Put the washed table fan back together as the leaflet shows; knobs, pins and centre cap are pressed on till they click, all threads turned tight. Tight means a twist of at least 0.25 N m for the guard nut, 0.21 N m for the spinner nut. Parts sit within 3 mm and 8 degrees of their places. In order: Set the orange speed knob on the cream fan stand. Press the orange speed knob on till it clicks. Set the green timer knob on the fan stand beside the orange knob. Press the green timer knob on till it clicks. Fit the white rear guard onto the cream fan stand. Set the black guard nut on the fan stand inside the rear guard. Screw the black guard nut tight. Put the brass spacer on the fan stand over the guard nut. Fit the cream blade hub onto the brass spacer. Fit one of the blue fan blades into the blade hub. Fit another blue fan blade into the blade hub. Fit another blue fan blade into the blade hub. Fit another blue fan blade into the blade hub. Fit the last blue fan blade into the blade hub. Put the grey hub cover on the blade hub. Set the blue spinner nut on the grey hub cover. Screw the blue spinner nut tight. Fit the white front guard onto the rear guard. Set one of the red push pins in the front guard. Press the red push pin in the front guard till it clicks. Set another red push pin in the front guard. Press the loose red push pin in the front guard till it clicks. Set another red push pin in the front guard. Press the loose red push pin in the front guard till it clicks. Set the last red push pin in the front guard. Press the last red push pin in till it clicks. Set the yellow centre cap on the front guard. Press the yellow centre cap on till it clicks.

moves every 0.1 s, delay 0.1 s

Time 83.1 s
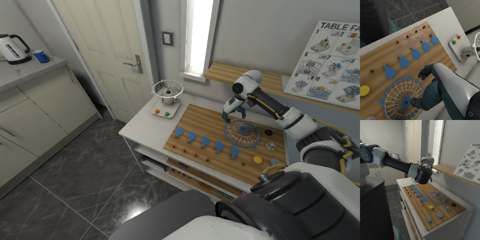C548 R579628367551586497415551512058t515510624i524584625m507583625r490540566l479539560e607582297 E474547

B471482494
B473484494
B476486495
B479487496
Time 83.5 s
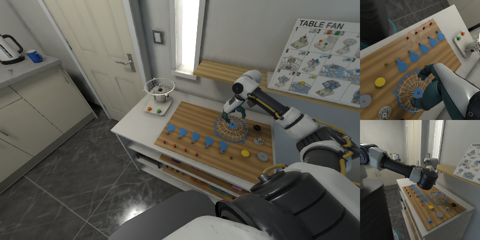C548 R579628367551586497415551512058t515510624i524584625m507583625r490540566l479539560e607582297 E474547

B482489496
B485491497
B488493497
B491494498
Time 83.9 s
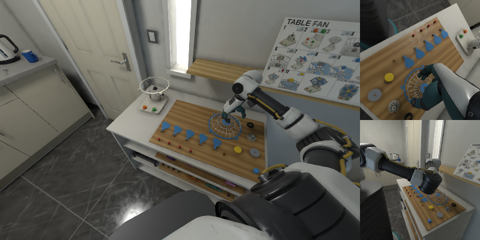C548 R579628367551586497415551512058t515510624i524584625m507583625r490540566l479539560e607582297 E474547

B494496499
hold
hold
hold
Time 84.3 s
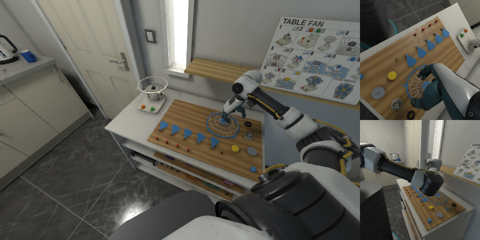C548 R579628367551586497415551512058t515510624i524584625m507583625r490540566l479539560e607582297 E474547

hold
hold
hold
R501504507502510503500
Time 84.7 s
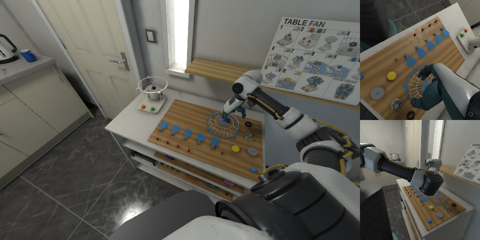C548 R579628367551586497415551512058t515510624i524584625m507583625r490540566l479539560e608582297 E474547

R501510515503521505500
R502515520504528507500
R502516521505529508500
R504515521505529508500
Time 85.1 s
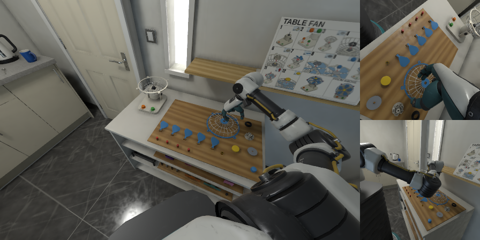C549 R580633373541590486419543539058t515510624i524584625m507583625r490540566l479539560e605587297 E474547

R504515520505529507500
R505514518505529507500
R507514517506529507500
R511513516506528507500
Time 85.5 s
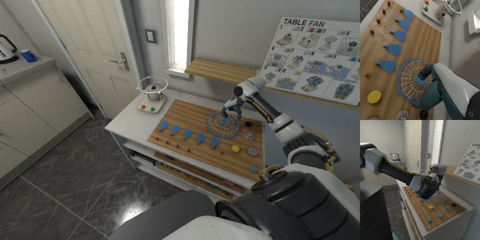C549 R581640380526594479436533569058t515510624i524584625m507583625r490540566l479539560e603590297 E474547

R514513515506528507500
R522515514507528505500
R531517514508528502500
R539518513509528501500
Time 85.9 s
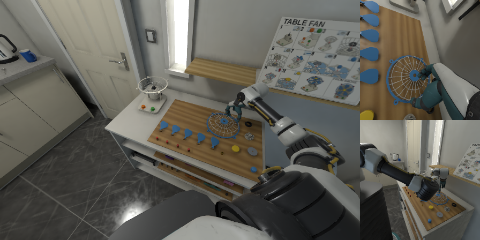C548 R588646386511597480464523590058t515510624i524584625m507583625r490540566l479539560e604590295 E474547

R545517511509529501500
R548516509509529501500
R549515509509529500500
R548515509510529500500
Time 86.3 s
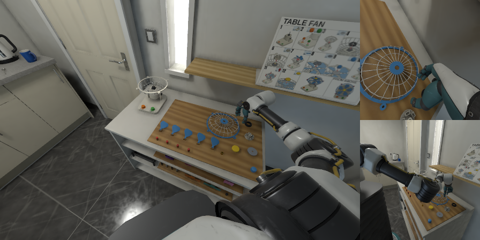C548 R605653391503599488499512599058t515510624i524584625m507583625r490540566l479539560e606590292 E474547

R547515508509529500500
R543514507509527501500
R536512506507522501500
R521507503505514500500
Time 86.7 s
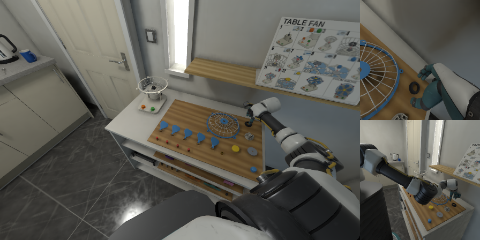C548 R622659394500600498533502594058t515510624i524584625m507583625r490540566l479539560e602595292 E474547

R508502501
hold
hold
hold
R500507501
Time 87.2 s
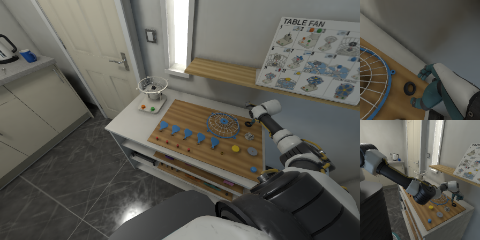C548 R624660395500600500538500592058t515510624i524584625m507583625r490540566l479539560e601597293 E474547

R501517504
R500523504
R499521503
R499518500
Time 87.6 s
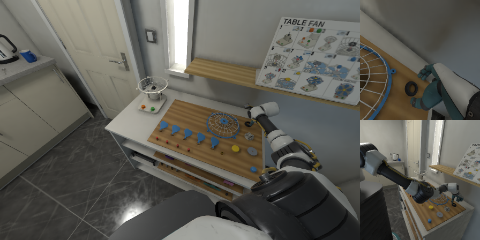C549 R625666397500600500538500593058t515510624i524584625m507583625r490540566l479539560e594601297 E474547

R499516499
R499509498
hold
hold
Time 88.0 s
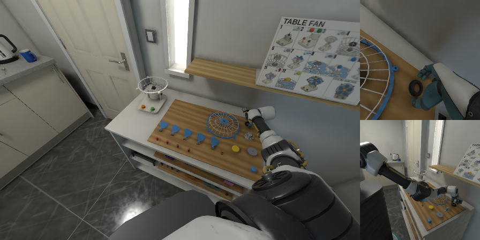C549 R625672397500600500538500593058t515510624i524584625m507583625r490540566l479539560e590603300 E474547

R499498498t500507500i500494500m500495500
hold
Rm500495500
Rt500504500i500496500m500495500
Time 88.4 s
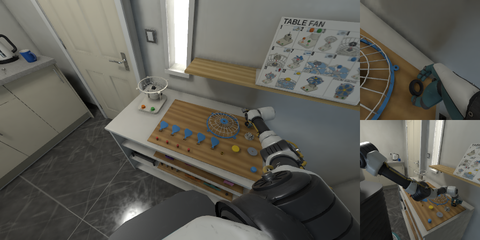C548 R625672397500600500538500593047t515516624i524578625m507578625r490540566l479539560e590603300 E474547

Rt500503500i500496500m500495500
Rt500503500i500496500m500495500
Rt500503500i500496500m500495500
Rt500504500i500496500m500496500
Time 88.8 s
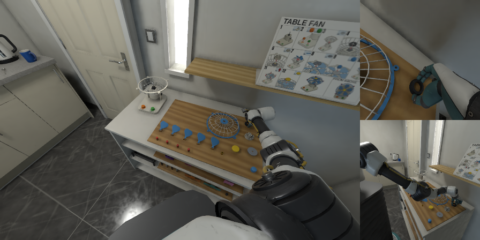C548 R625672397500600500538500593039t515519624i524573625m507573625r490540566l479539560e590603300 E474547

Rt500500501i500496500m500495500
Ri500501500m499500500
Rt500507499i500499500m500498499r500500499l500500499
Rt501509498i500499500r500500497l500500497
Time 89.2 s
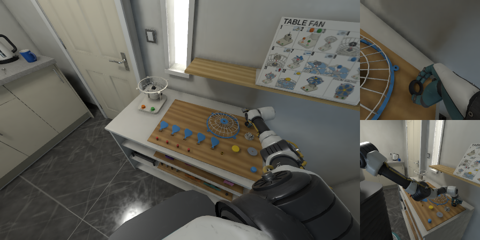C548 R625672397500600500538500593037t515519625i524572625m506571625r490540566l478539560e590603300 E474547

Rt501509498i500496500m500495499
Ri499495499m500493498r500500497l501500497
Rt500509498i499494499r500501497l501501498
Rt500511498m500493498l501501498
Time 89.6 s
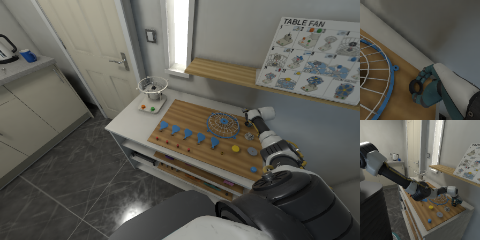C548 R625672397500600500538500593035t515521624i523571625m506570625r490541561l479540556e590603300 E474547

Rt500512498r500501498l500501498
Rt501513498i500494499m500492498r500501498l500501498
Rt501514497r500501497
Rt501516497i499493499m500491498l500500498
hold
Rt501517496i499492498m499490497r500501498l500500498
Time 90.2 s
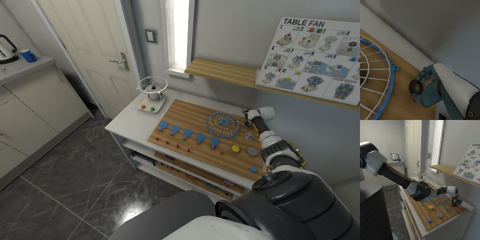C548 R625672397500600500538500593034t515521624i524571625m507570626r490542558l478541553e590603300 E474547

hold
hold
R499488498
R499478498
R499464498
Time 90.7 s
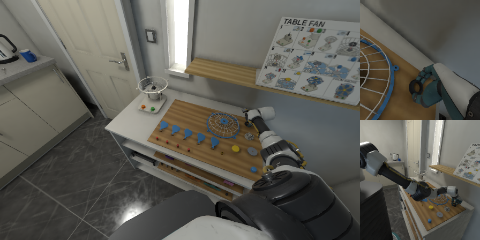C549 R625672397500600500538500593034t515522624i524571625m506570626r490543556l478541551e591603299 E474547

R495458497500499500500
R482455496500491500500
R466459494500482500500
R452465493500474500500
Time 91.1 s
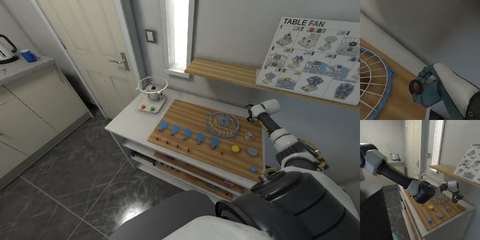C548 R621656396500600500532499595034t515522624i524571625m506570626r490543556l478541551e604593292 E474547

R444470491499470500500
R441473491499468500500
R440474491499467501500
R440474491500467501500
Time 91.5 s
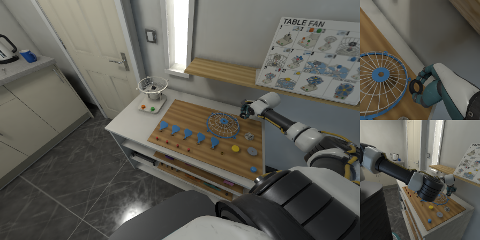C548 R602646393501600500495500600034t515522624i524571625m506570626r490543556l478541551e612579290 E474547

R441473491500467501500
R441473490500468501500
R441473491500468501500
R441473491500467501500
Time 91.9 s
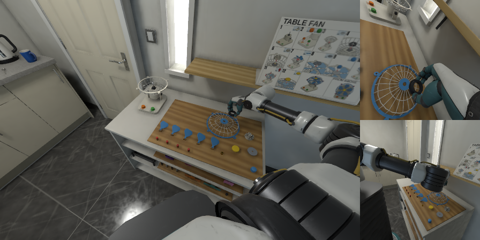C548 R580637390500600500456501590034t515522624i524571625m506570626r490543556l478541551e613573293 E474547

R442473492500468501500
R447476493500471500500
R455480493500476500500
R472487495500485500500
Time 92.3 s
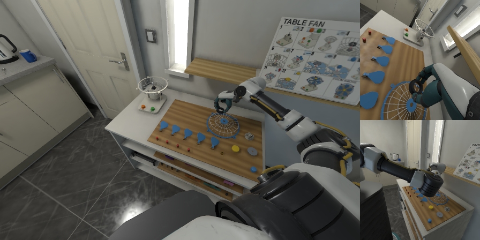C548 R560628387500600500424500565033t515522624i524571625m506570626r490543556l478541551e603588298 E474547

R487493497500493500500
hold
hold
hold
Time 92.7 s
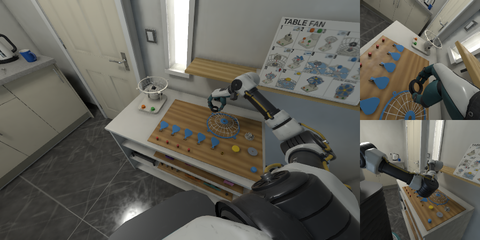C548 R555626386500600500418500558033t515522624i524571625m506570626r490543556l478541551e601590299 E474547

hold
hold
R500499500
hold
hold
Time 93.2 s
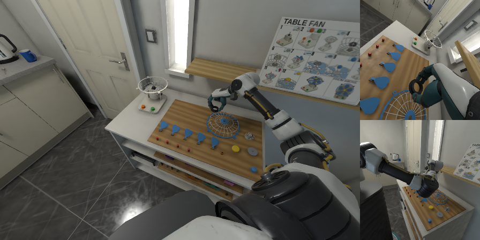C548 R555626386500600500419500558033t515522624i524571625m506570626r490543556l478541551e601590299 E474547

R500499499
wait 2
R499498499 B501501500
B505503501
B511506503
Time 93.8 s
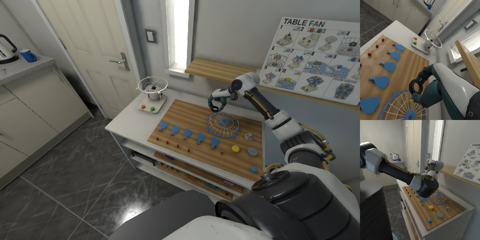C548 R555626386500600500419500558033t515522624i524571625m506570626r490543556l478541551e601590299 E474547

B518510505
B524514506
B529517507
B534521509
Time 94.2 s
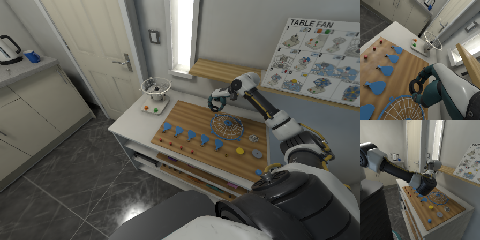C548 R554626387500600500419500558033t515522624i524571625m506570626r490543556l478541551e598591301 E474547

B539523510
B543526511
B546527512
B549530513
